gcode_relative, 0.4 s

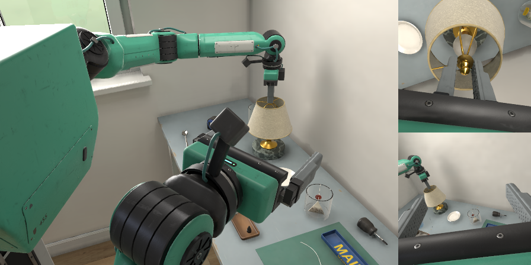R 495 -31 534, 49 86 -12, 86 -50 -10, 110. L 526 712 239, 0 0 -100, 10 100 0, 21. Base. Camera 475 -404 786, -17 83 -53, 98 16 -8

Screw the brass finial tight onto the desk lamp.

T2 G91 G1 X-0.2 Y0.4 Z0.2 A0.0 B0.1 C1.5 S21.3
